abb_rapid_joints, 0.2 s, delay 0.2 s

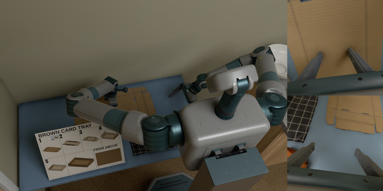R joints 74 32 -123 101 -107 19 -17, 503 -36 57, 2 58 -82, 100 0 3, 128. L joints 64 45 -101 83 72 -60 -44, 587 339 15, 0 0 -100, -100 -1 0, 80. Torso joints 889. Base. Camera -386 438 1550, 55 -17 -82, -24 -97 4
T_ROB_R: MoveAbsJ [73.5,31.8,-122.8,100.9,-106.8,19.1,-16.8], vmax, fine, tool0;
T_ROB_R: g_MoveTo 127.9;
T_ROB_L: MoveAbsJ [63.7,44.7,-100.6,83.3,72.3,-59.7,-44.3], vmax, fine, tool0;
T_ROB_L: g_MoveTo 80.4;
Set_torso [889.0];
Set_base [0.0,0.0,0.0];

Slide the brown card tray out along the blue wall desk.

T_ROB_R: MoveAbsJ [73.6,31.8,-122.9,100.8,-106.6,19.1,-16.9], vmax, fine, tool0;
T_ROB_R: g_MoveTo 128.0;
T_ROB_L: MoveAbsJ [63.2,41.2,-100.3,84.1,70.4,-61.0,-39.7], vmax, fine, tool0;
